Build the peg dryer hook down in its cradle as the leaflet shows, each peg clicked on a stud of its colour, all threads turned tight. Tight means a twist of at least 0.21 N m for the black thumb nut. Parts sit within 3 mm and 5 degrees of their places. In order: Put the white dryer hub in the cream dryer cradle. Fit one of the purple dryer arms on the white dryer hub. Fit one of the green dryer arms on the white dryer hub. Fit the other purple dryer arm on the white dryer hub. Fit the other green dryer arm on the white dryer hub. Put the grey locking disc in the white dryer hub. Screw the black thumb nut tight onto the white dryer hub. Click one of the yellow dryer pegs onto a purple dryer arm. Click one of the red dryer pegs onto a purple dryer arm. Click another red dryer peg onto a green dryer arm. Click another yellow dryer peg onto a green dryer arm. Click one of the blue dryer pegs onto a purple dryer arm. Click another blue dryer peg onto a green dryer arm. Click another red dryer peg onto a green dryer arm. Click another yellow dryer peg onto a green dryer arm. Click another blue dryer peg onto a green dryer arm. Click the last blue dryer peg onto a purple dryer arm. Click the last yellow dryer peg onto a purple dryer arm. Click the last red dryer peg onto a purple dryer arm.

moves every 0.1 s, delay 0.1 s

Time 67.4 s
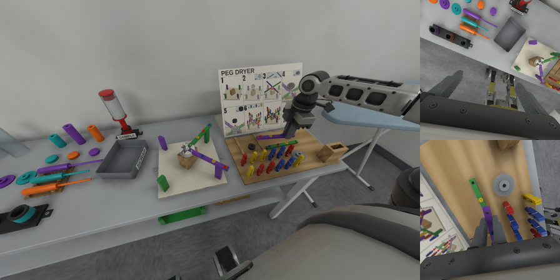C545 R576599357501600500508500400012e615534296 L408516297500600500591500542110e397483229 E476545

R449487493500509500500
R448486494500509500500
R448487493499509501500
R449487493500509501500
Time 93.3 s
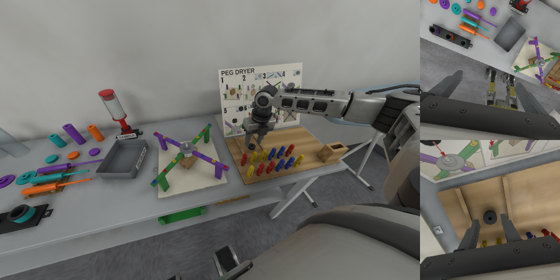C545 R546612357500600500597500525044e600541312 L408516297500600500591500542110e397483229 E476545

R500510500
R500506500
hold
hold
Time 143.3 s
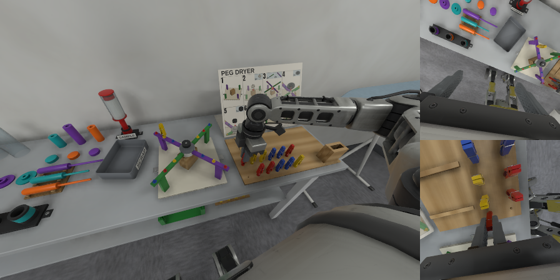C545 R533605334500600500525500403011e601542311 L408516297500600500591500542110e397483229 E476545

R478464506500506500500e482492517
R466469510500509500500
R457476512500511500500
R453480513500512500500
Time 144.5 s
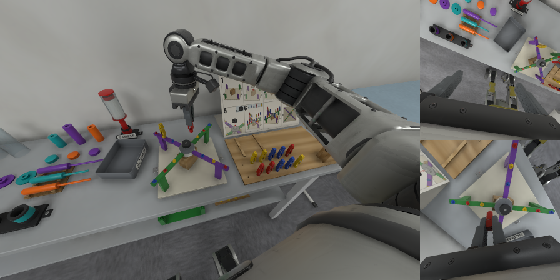C545 R481573347501600499479500402011e549534332 L408516297500600500591500542110e397483229 E476545

R453481514501512501500
R457485513501512500500
R461488512501510500500
R466495510501508501500
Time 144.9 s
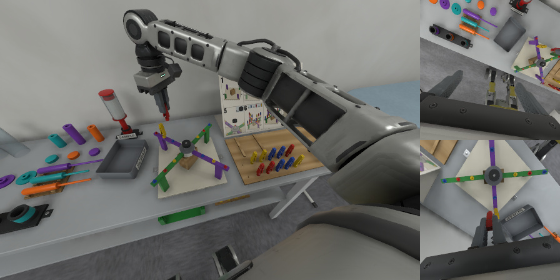C545 R460565353501600499461500408011e525527327 L408516297500600500591500542110e397483229 E476545

R472509508501507501500
R478520508500506500500
R487527506500503500500
R495531502501501500500
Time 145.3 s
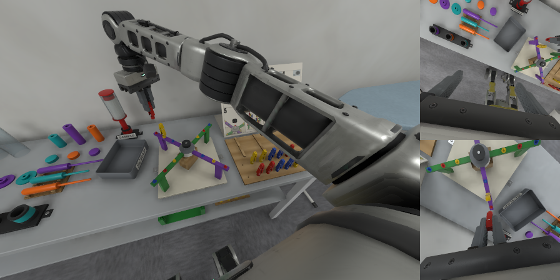C545 R447568356500600499450499413011e505524315 L408516297500600500591500542110e397483229 E476545

R500532502
R501527501
R500516500
hold
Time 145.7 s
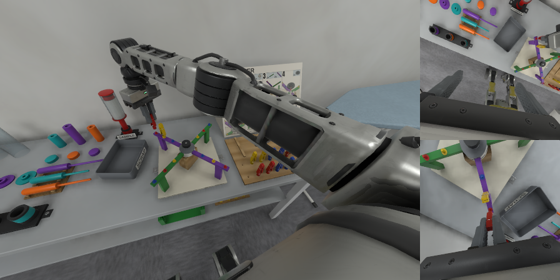C545 R446581356500600500450500414011e504531315 L408516297500600500591500542110e397483229 E476545

hold
hold
R500502500
R500503500
R500504500
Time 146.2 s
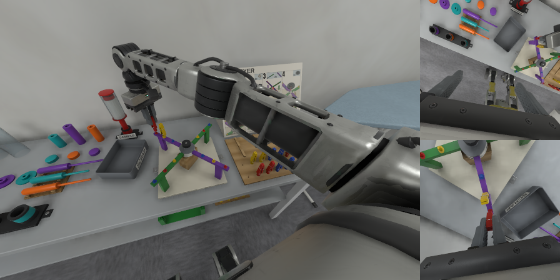C545 R446583356500600500450500414011e505532315 L408516297500600500591500542110e397483229 E476545

R500505500
R500507500
R500510500
R500514500
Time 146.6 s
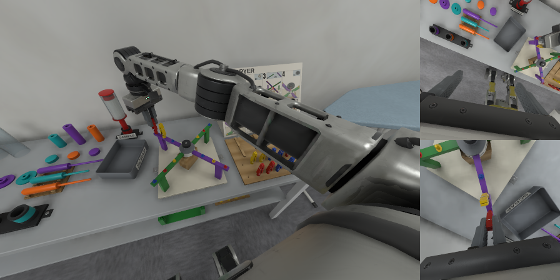C545 R446585356500600500450500414011e505533315 L408516297500600500591500542110e397483230 E476545

R500518500
R501517500
R501513500
R500506500499500500500
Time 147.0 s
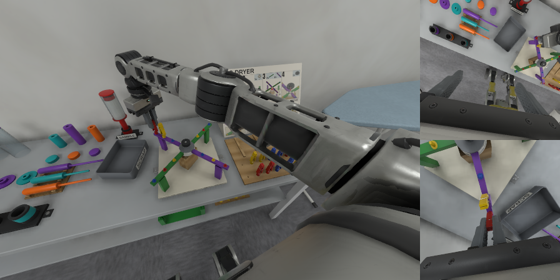C545 R445586357500600501450501414011e505534316 L408516297500600500591500542110e396483230 E476545

R500499499499499500500
R500498499
hold
hold
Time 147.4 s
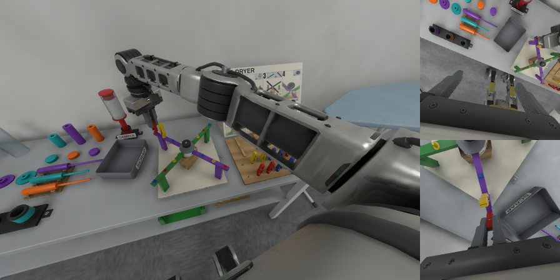C545 R446586356500600500450500413011e506534316 L408516297500600500591500542110e397483229 E476545

hold
R500500500
R500501500500500500513
hold
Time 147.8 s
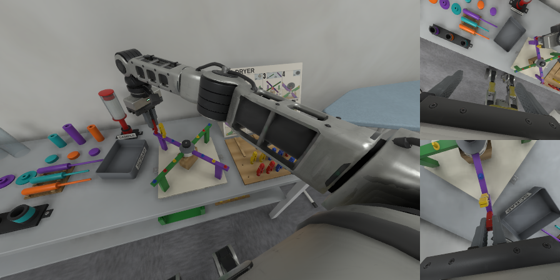C545 R446586356500600500450500413011e506534316 L408516297500600500591500542110e397483229 E476545

hold
hold
R500498499
R500487499
R501475500
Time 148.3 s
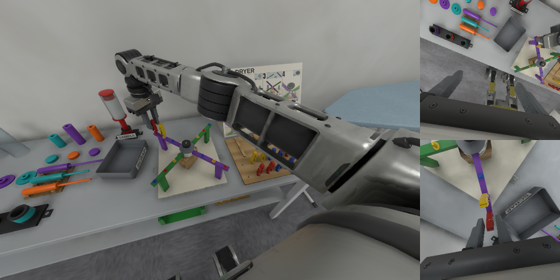C545 R446586356500600500450500413024e506534316 L408516297500600500591500542110e397483229 E476545

R506466498500498500500e509482507
R514466495500497499500e524483514
R524481493500495500500e536496523
R531499490499493500500e547509523
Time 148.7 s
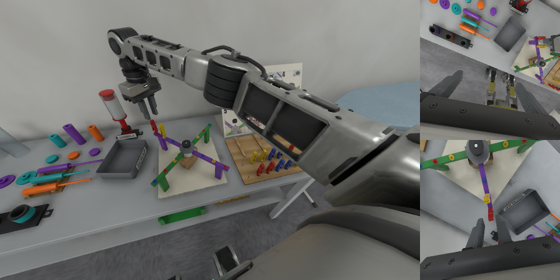C545 R449573355500600500453500412024e511527320 L408516297500600500591500542110e397483230 E476545

R536507488499492500500
R542511485500491500500
R547513483500490500500
R550515483499489500500
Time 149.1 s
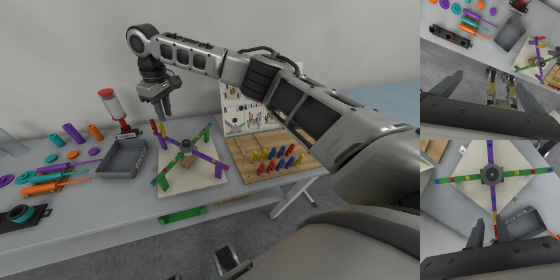C545 R464573350500600501464501407024e533531329 L408515297500600500591500542110e397483230 E476545

R550516483499489499500
R549516482499489499500
R549515482499489500500
R550514483499489500500e552504490
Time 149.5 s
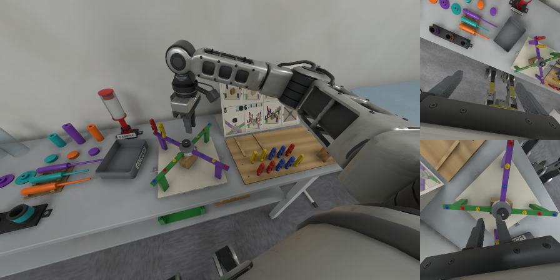C545 R486580343500600501480501402024e557537331 L408515297500600500591500542110e397483230 E476545

R550515483499489500500
R549516483499489500500
R549515483500489499500
R549514483500489499500
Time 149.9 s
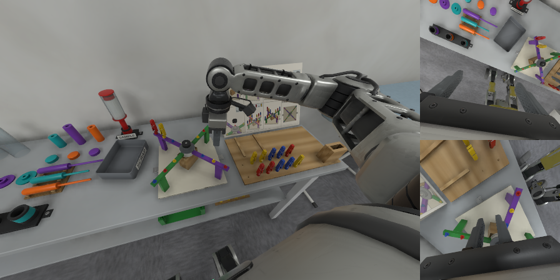C545 R506586336499600500494500400024e580540325 L408516297500600500591500542110e397483229 E476545

R549514483499489500500
R550514483499489500500
R549514483500490500500
R544513485500490499500
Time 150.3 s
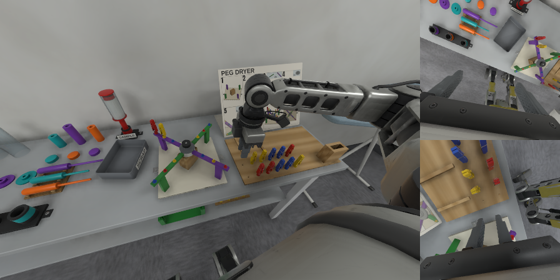C545 R528592329500600500511500401024e601539312 L408516297500600500591500542110e397483229 E476545

R537510487500492499500
R521505493500496500500
hold
hold
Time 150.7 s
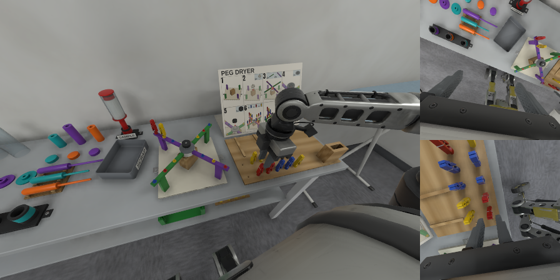C545 R546597323500600500524500403024e614534298 L408516297500600500591500542110e396483230 E476545

hold
R500508501
R500516501
R500518500
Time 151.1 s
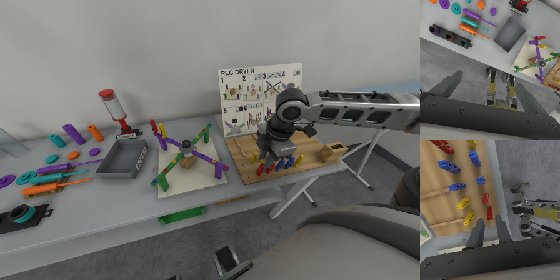C545 R546599323500600500524500403024e613534298 L408516297500600500591500542110e397483230 E476545

R500517500
R500515500
R500510500
R500505500
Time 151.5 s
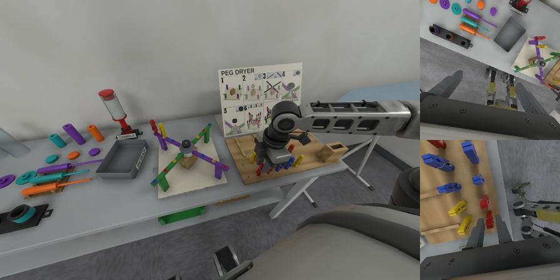C545 R546606323500600500524500403024e613536299 L408516297500600500591500542110e397483229 E476545

hold
hold
R500500500500500500476
hold
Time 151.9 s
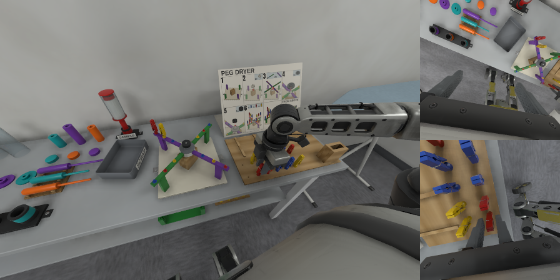C545 R546608323500600500524500403024e613537299 L408516297500600500591500542110e397483229 E476545

hold
hold
R500498500
R500487501
R499475501
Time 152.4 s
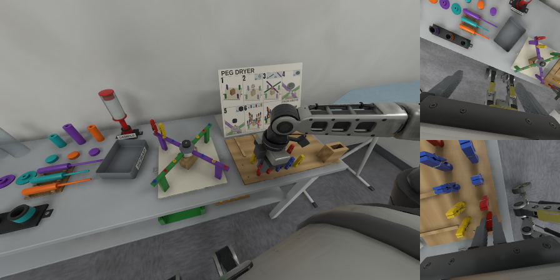C545 R546608323500600500524500403011e613536299 L408516297500600500591500542110e397483229 E476545

R495465499500498500500
R489460498500497500500
R477463497500494500500
R465471497499490500500e474502533
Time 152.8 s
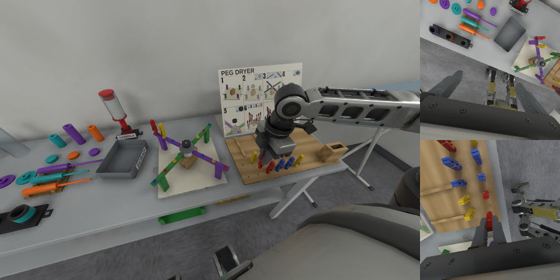C545 R544593323500600500527500404011e612534300 L408516297500600500591500542110e397483230 E476545

R456481496499487500500e463505540
R450488495500486500500
R448492493500486500500
R448493494500486500500
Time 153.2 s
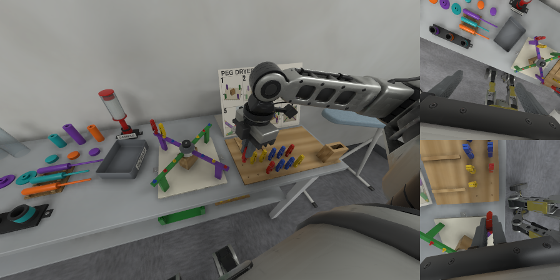C545 R525583320500600500544500410011e597537316 L408516297500600500591500542110e397483229 E476545

R448493494500486500500
R447493494500485501500
R447493494500485501500
R448493494501486501500e446495512
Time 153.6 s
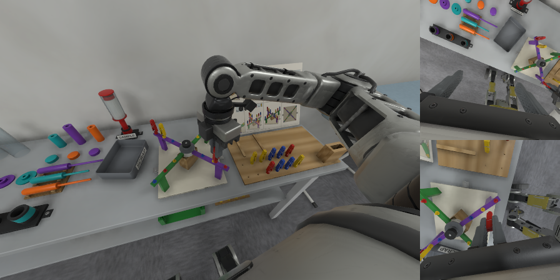C545 R505580318501600500560499420011e572539328 L408516297500600500591500542110e397483229 E476545

R448493494501486500500e445491507
R448493494500485500500e447484503
R449496494500486501500e451482499
R453500494500487501500
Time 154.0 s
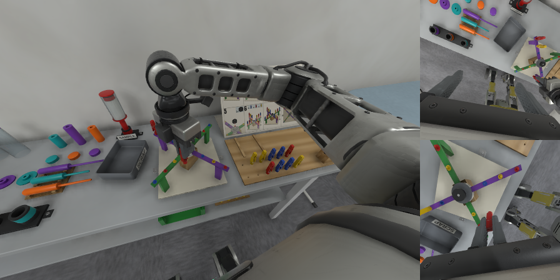C545 R479577314501600500579499438011e547535331 L408516297500600500591500542110e397483229 E476545

R470511496500492501500
R488520499500497501500
R498516501
hold
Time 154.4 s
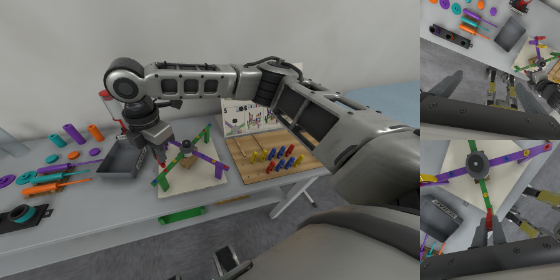C545 R466580312501600500586499448011e535535330 L408516297500600500591500542110e397483230 E476545

hold
hold
R501501500
R500503500
